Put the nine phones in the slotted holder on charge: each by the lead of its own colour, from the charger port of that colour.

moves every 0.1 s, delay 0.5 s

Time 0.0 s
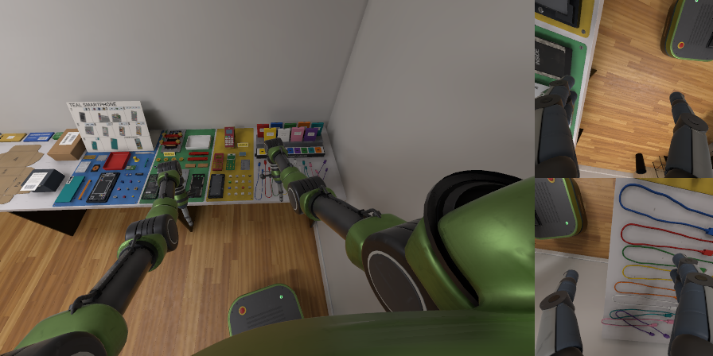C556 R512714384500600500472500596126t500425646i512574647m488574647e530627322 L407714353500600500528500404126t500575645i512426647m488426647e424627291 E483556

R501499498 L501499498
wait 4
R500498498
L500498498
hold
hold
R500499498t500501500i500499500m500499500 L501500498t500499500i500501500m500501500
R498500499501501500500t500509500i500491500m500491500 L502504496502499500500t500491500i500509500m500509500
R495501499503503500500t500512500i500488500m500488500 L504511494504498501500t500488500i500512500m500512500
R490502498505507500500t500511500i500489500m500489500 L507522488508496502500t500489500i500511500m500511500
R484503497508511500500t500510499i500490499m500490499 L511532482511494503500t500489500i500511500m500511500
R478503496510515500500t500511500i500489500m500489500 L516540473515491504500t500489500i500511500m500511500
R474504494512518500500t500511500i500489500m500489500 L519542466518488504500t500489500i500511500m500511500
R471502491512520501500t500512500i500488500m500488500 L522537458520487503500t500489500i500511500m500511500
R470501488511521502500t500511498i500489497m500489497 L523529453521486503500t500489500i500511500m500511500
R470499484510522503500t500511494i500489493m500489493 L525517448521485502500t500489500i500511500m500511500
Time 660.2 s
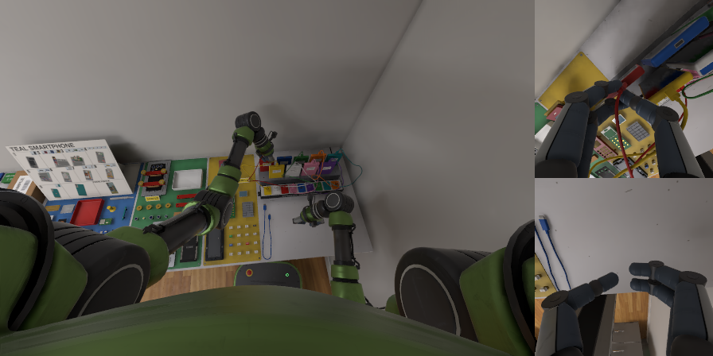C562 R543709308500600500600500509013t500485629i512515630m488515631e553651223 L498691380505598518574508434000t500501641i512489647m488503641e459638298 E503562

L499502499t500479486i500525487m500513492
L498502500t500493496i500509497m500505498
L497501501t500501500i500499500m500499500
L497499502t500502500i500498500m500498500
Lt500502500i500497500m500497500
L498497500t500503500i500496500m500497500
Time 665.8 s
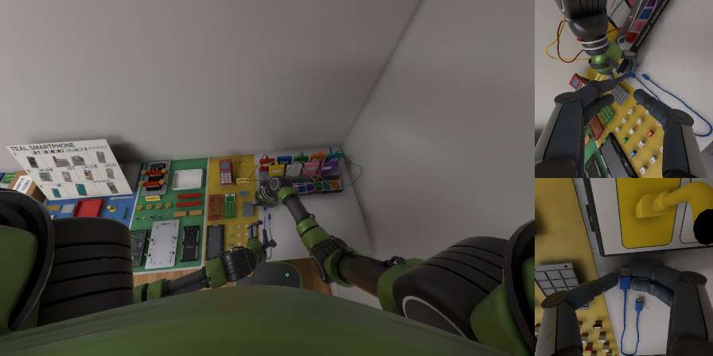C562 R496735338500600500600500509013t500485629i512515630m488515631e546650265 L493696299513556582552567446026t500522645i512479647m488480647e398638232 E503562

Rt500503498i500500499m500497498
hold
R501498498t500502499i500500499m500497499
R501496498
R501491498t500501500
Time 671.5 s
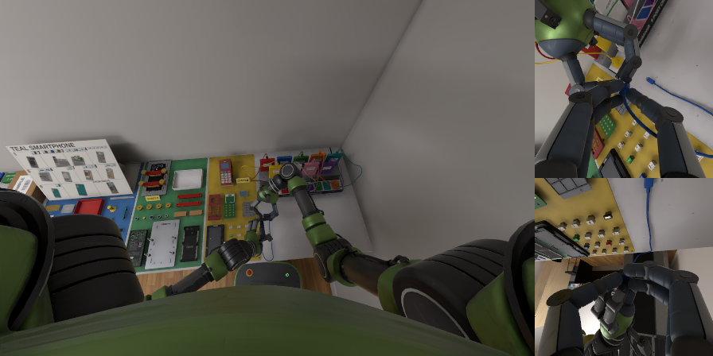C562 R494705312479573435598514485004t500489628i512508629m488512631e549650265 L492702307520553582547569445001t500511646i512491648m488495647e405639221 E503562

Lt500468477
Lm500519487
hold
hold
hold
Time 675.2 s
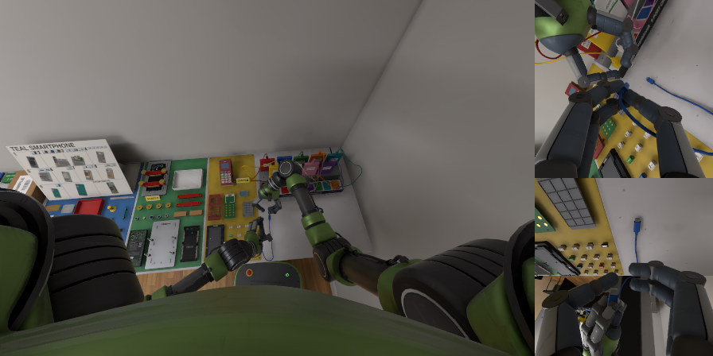C562 R499710321491591459599512505012t500485629i512514630m488514631e548650264 L492702307520553582547569445000t500506643i512492647m488505642e405639221 E503562

R505519502519490498500
R505523502515492499500
R504525503511495499500
R504524503
R503520502
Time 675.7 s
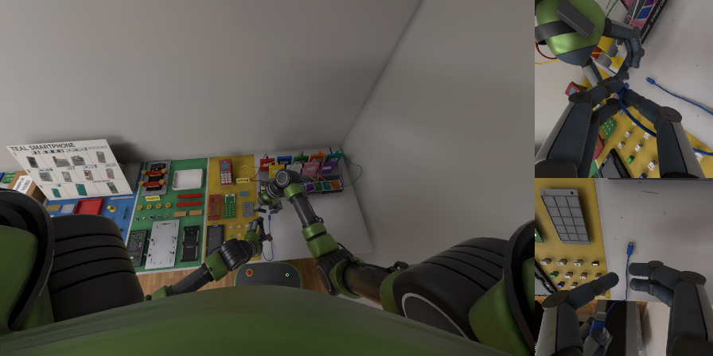C562 R501717323498599485597505522012t500485629i512514630m488514631e551652255 L492702307520553582547569445000t500506643i512492647m488505642e405639221 E503562

hold
R501506500
hold
hold
hold
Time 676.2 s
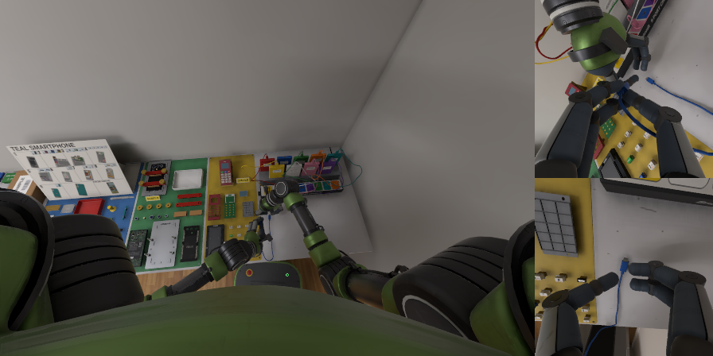C562 R502726325500600500596500529012t500485629i512514630m488514631e552652252 L492702307520553582547569445000t500506643i512492647m488505642e405639221 E503562

R501505499501499500500
R500510498
R500517498501498500500
R499520498
R500518498
R500513499
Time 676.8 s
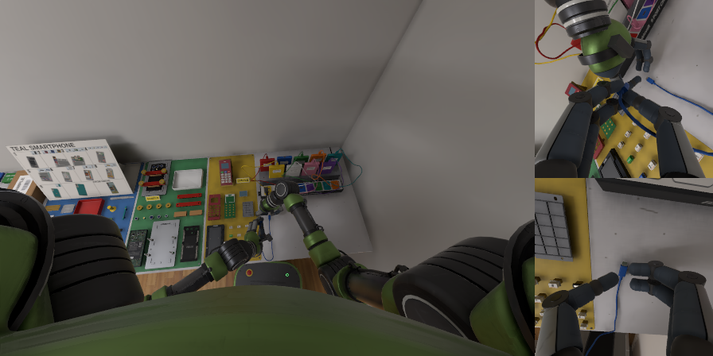C562 R502727325500600500596500529012t500485629i512514630m488514631e551652253 L492702307520553582547569445000t500506643i512492647m488505642e405639221 E503562

R500507499
hold
hold
Rt500504500i500496500m500496500
Rt500505500m500495500
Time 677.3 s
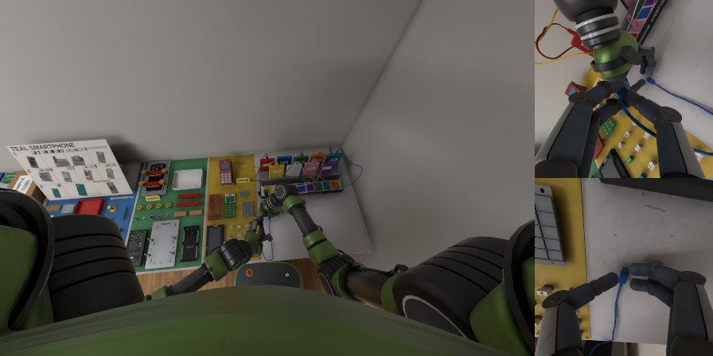C562 R502734325500600501595500531012t500485629i512514630m488514631e551652254 L492702307520553582547569445000t500506643i512492647m488505642e405639221 E503562

Rt500505500i500495500m500495500
Rt500505500i500495500m500495500
Rt500501500i500495500m500499500
Rt500499500i500495500m500500499
Rt500501499i500501500m500498498
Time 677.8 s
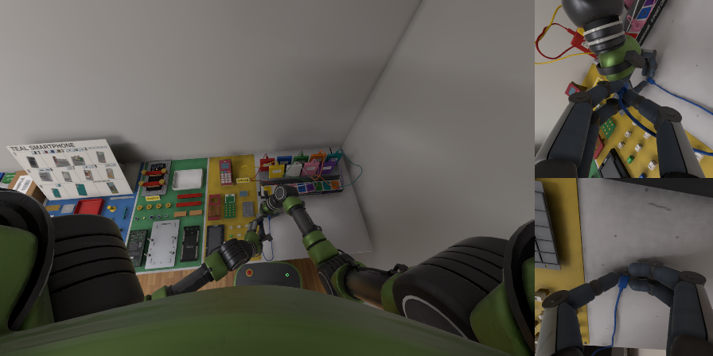C562 R502735325500600501595500531009t500487629i512513630m488513631e551652254 L492702307520553582547569445000t500506643i512492647m488505642e405639221 E503562

Rt500503498i500500499m500496498
Rt500504498i500500499
R501498499
R501496499
R503491499m500495498
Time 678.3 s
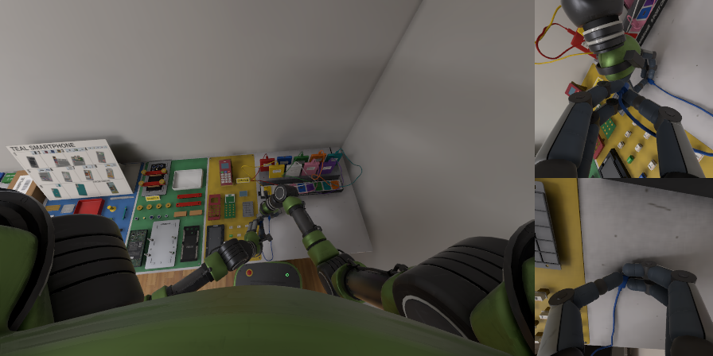C562 R502735325500600501595500531002t500490629i512506630m488511631e551652254 L492702307520553582547569445000t500506643i512492647m488505642e405639221 E503562

R505486499
R512482498
R520480495
R530482490 L504500502497499500500
R539485485 L508499506494497500500
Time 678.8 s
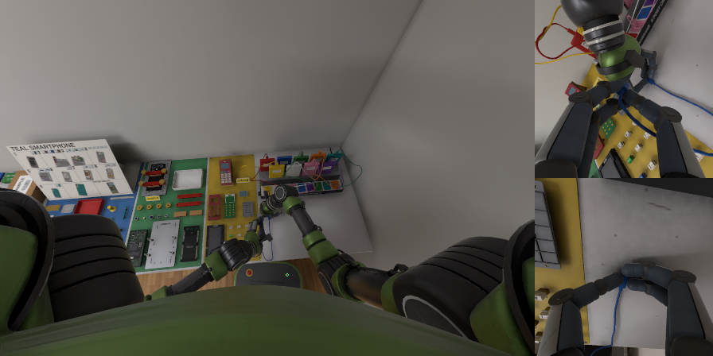C562 R502734324500600501595500531001t500491629i512506630m488511632e551652254 L492702307520553582547569445000t500506643i512492647m488505642e405639221 E503562

R546490480 L516499514489494500500
R550494477 L523498521484491500500
R552496476 L528499526480489500500
R553498475 L530498529478488500500
R553498475 L531499530477487500500
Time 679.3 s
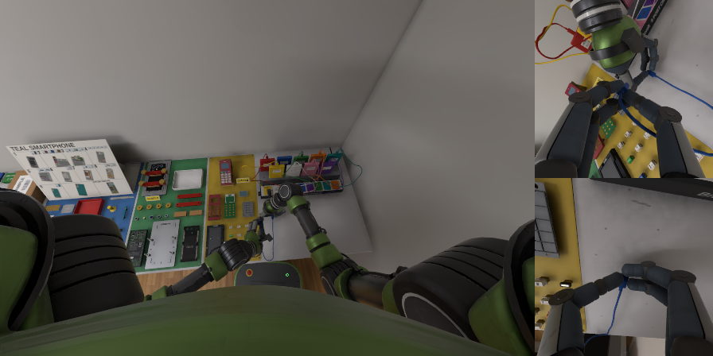C562 R509728323500600501595500531001t500491629i512506630m488511632e554653247 L493702307520554582547568444000t500506643i512492647m488505642e407640221 E503562

R553498475 L531498531477487500500
R551498475 L531498531477487500500
R549498476 L531498531477487500500
R540498480 L531498532477487500500
R529499485 L531499532477488500500
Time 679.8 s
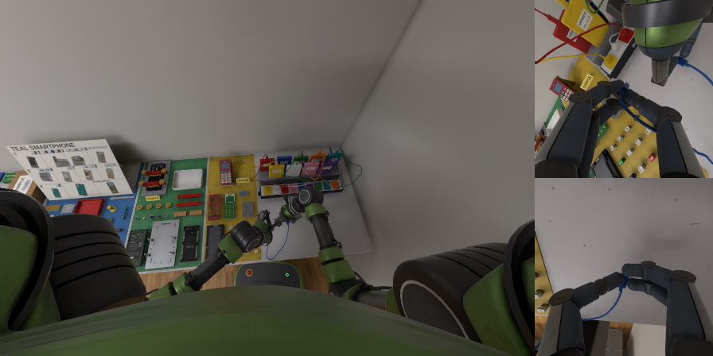C562 R527726315500600501595500531001t500491629i512506630m488511632e556652235 L501703315510571570555554437000t500506643i512492647m488505642e424649231 E503562

R517499491t500502499m500494496 L533501532478489500500
L535505531481491500500
L539511531485494500500
L543516531489496499500
L544519530492498499500
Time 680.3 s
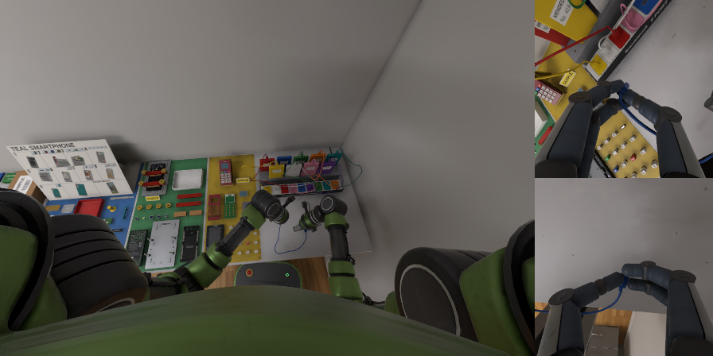C562 R546725306499600501595500530001t500491629i512506630m488511632e552651227 L513703327500589546566534434000t500506643i512492647m488505642e446653251 E503562

L543520530494499499500
L537517530
L530513531498500499500
L520507530
L513502529
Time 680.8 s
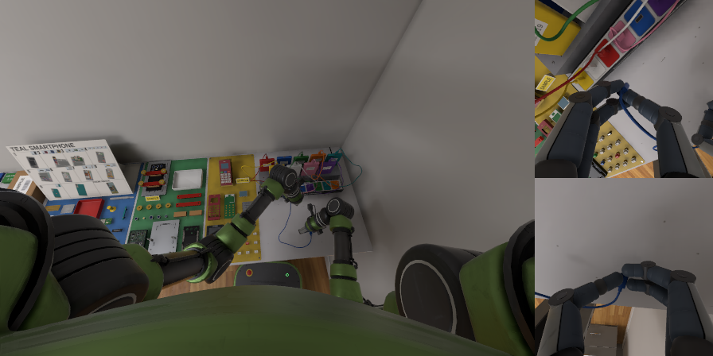C562 R549725304500600501595500531001t500490629i512506630m488510631e552651226 L527707339496597524573520435000t500506643i512492647m488505642e463648272 E503562

L506498523
L502496517
hold
L499498504
hold
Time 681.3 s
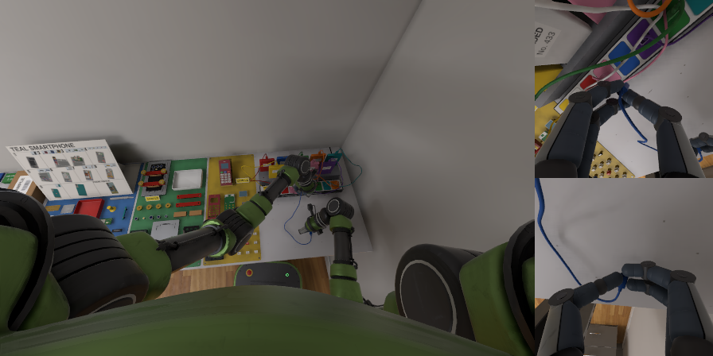C562 R549725304500600501595500531001t500490629i512506630m488510631e551651225 L540713350496598520573516434000t500506643i512492647m488505642e475639287 E503562

hold
hold
hold
hold
hold
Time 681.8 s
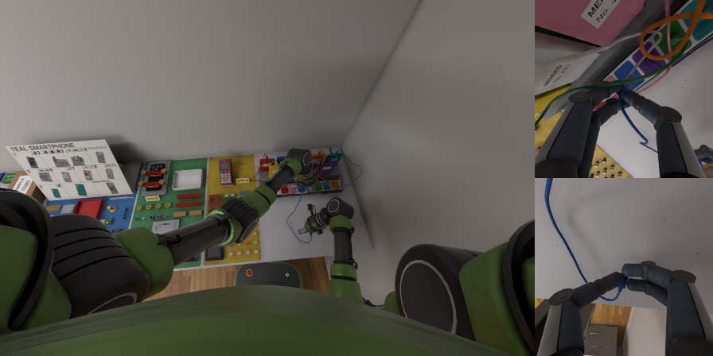C562 R549725304500600501595500531001t500490629i512506630m488510631e551651225 L541712356497598520574516434000t500506643i512492647m488505642e477637291 E503562

R499499500 L498499499
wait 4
L503503501
Rt500504499m500496498 L506507501
L506511501
L503513500
L501512500
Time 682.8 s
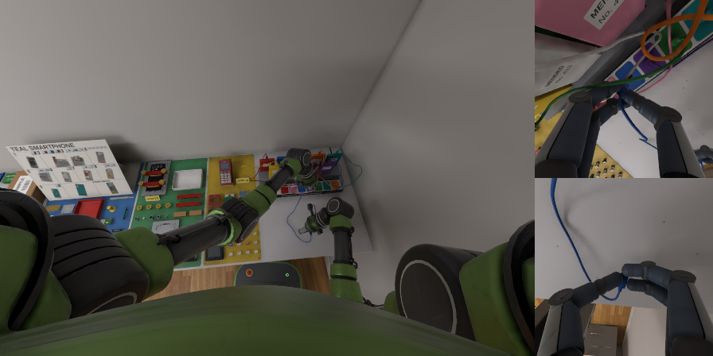C562 R549725304500600501595500531001t500490629i512506630m488510631e551651226 L541712356497598520573516434000t500506643i512492647m488505642e477637291 E503562

L500510499
L499508499
L499507499
L499507499
L499507499
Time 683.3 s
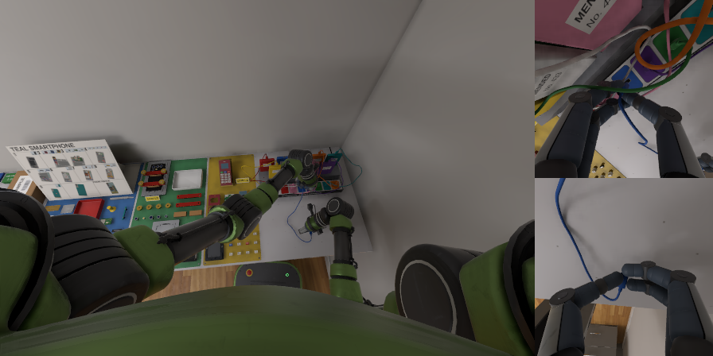C562 R549725304500600501595500531001t500491630i512506630m488510631e551651226 L543716357496598520573516434000t500506643i512492647m488505642e479634293 E503562

L498510499
L498512499
L497515499
L496517499
L496517499
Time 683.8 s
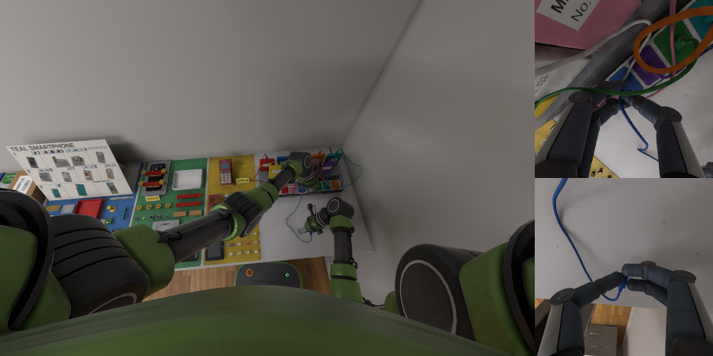C562 R549725304500600501595500531001t500491630i512506630m488510631e551651226 L543720357497598520574516434000t500506643i512492647m488505642e481633294 E503562

hold
L495514500t500471480
Rt500504497m500496499
hold
hold
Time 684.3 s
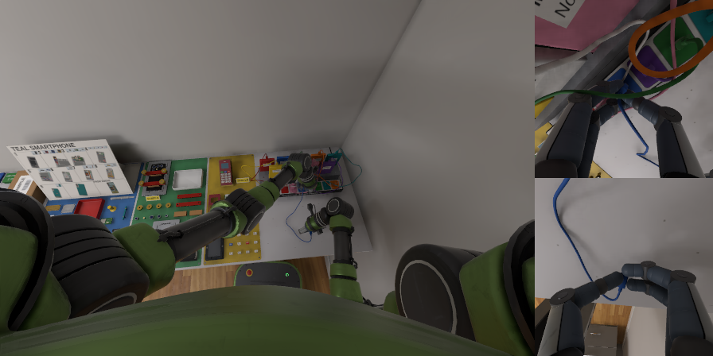C562 R549725305500600501595500531001t500491630i512506630m488510631e552651227 L544722358497598521574516434000t500504641i512491647m488506642e482632297 E503562

hold
L496506500
L497503500
L497500500
L498498500
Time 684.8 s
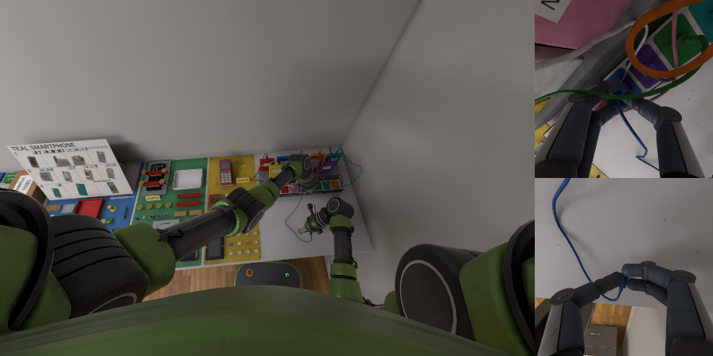C562 R549725305500600501595500531000t500491630i512506630m488511632e552651227 L544723358498598521573516434000t500504641i512491647m488506641e482631297 E503562

L498497500
L498496499
hold
hold
Rm500494497
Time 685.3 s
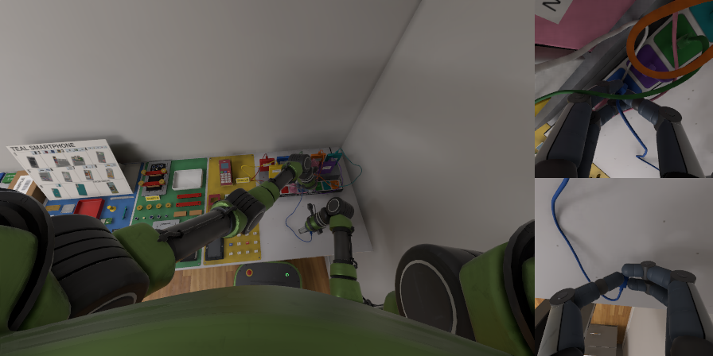C562 R549725305500600501595500531000t500491629i512506630m488511632e551651226 L544722357497598520573516434000t500504641i512491647m488507641e482632296 E503562

hold
hold
L498499500t500474483i500531482m500513491
Lt500488493i500517490m500500498
L497499501t500505502i500501497m500484504
Lt500512504i500494499m500479505
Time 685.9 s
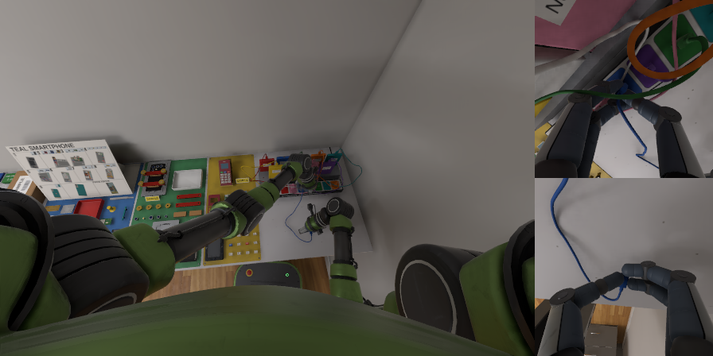C562 R549725304500600501595500531000t500491629i512506630m488511632e551651225 L543722356497598520573516434000t500504641i512491648m488507641e481632295 E503562

L498497500t500513504i500494499
L498495500t500512504i500495500m500488503
L499491499t500510501i500492500m500487501
Rt500502499m500494496 L499486498t500505500m500487501
L499474496501500500500m500488501
L499462494503500500500t500501500i500497500m500490501
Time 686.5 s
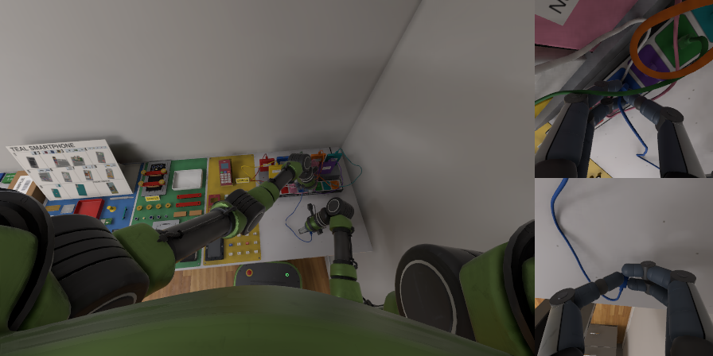C562 R549725304500600501595500531000t500491629i512506630m488511632e551651226 L543722357497598520573516434007t500513645i512487646m488491645e481632295 E503562

L498452490506502500500i500499500
L496448486510504500500m500497500
L492453481513509500500m500503500
L488460478516514499500m500506500
L484469475518519499500
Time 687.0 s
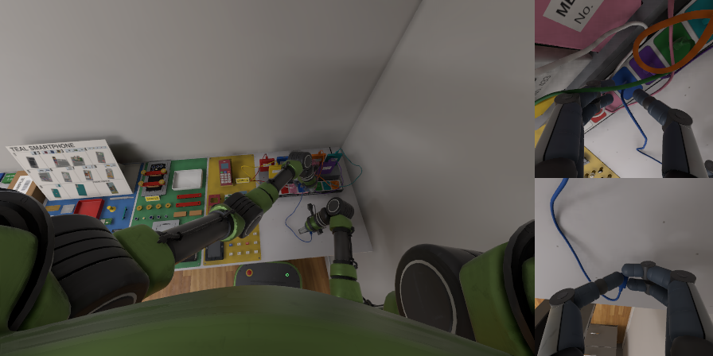C562 R549725304500600501595500531001t500491630i512506630m488510631e551651225 L543715356497598521573516434027t500521646i512479646m488476647e479635292 E503562

L481475475520522499500
L480478474521523499500
L480480473521523499500
L480482469521524498500
L481485462521524498500
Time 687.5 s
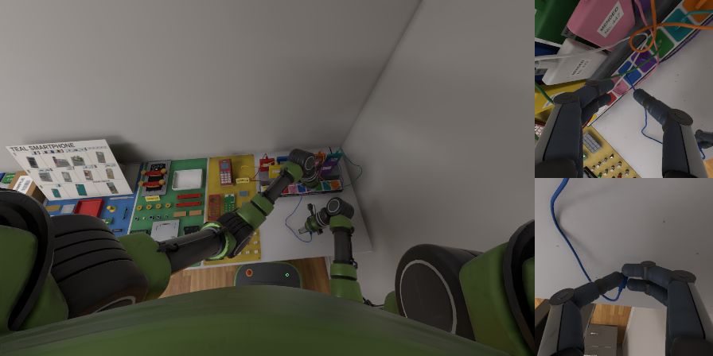C562 R549725304500600501595500531001t500490630i512506630m488510631e551651226 L541698351502593537565527429027t500522646i512479646m488477647e470644278 E503562

R498497501498501501500 L482489453521524498500
R497494502497504502500 L483492444521524499500
R495489506494507505500 L483495438521524499500
R493485508491511507500t500504498m500496498 L483496435521523499500
R491481511488514509500 L484498435521523498500
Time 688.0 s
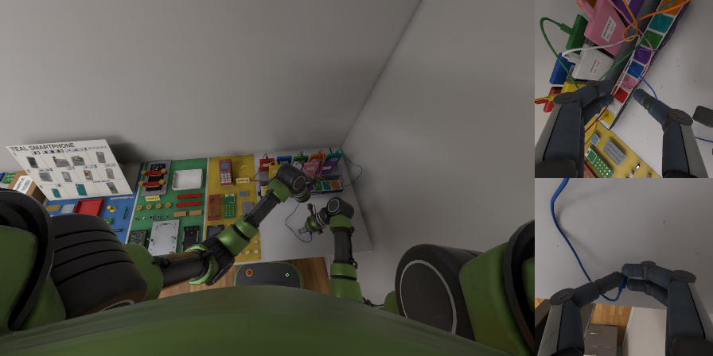C562 R549725304500600501595500531001t500490630i512506630m488510631e552651226 L534691341519579558542547422026t500522646i512479646m488479647e456651261 E503562

R490479512487515510500 L486499439520522498500
R489478513486516510500 L491502452516519498500
R489477513486516511500 L497505469512515499500
R490477513486517511500 L503507486508509499500
R490477513485517511500 L506508498504505500500
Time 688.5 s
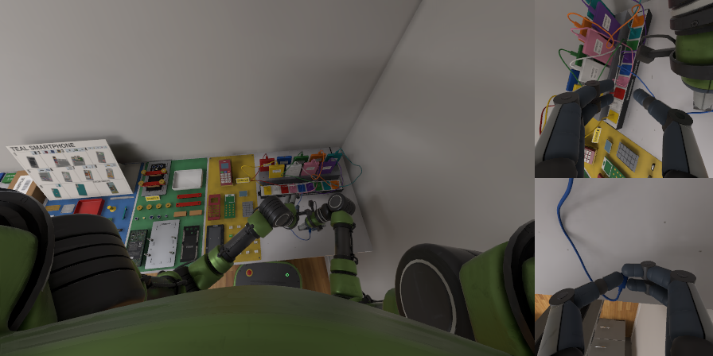C562 R547721307493600493597508521001t500491630i512506630m488510631e552652231 L528688318540561569520567429026t500522646i512479646m488479647e433652242 E503562

R490478513486517511500
R490477513486517511500 L504502502
R490478512486517511500 L501501501
R490477512486517511500
R489478512486516511500
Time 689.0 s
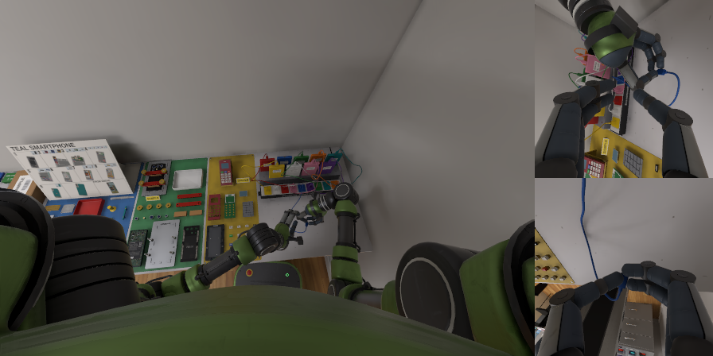C562 R543712312476595478597524496001t500491630i512506630m488511631e554653240 L527690307554549569508578438026t500522646i512479646m488479647e421649236 E503562

R490479511487515510500
R492483509490512508500
R494487506492509506500
R496492503496506504500
R498496501
